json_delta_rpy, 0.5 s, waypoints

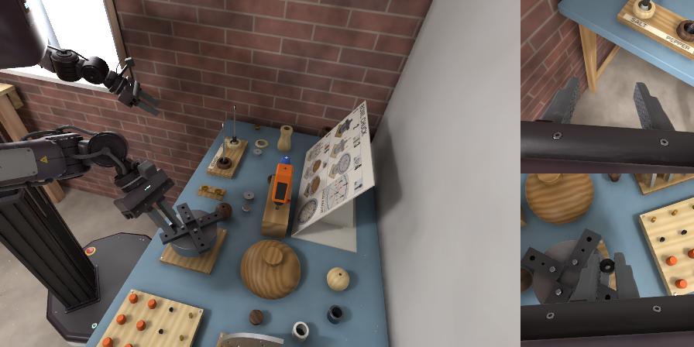R 289 -402 165, 36 -50 -79, -81 -59 0, 15. L 353 146 158, 73 -15 -67, -20 -98 0, 60. Base. Camera 267 -805 680, 37 64 -67, 90 -44 8

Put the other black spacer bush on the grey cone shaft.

{"right": {"position": {"x": 118.4, "y": 155.0, "z": 39.1}, "rotation": {"roll": 0.3, "pitch": 0.2, "yaw": 28.8}, "grip": 0.08}, "left": {"position": {"x": 0.7, "y": 0.0, "z": -0.3}}, "base": {"forward": -0.1, "left": 0.0, "turn_left": 0.0}}
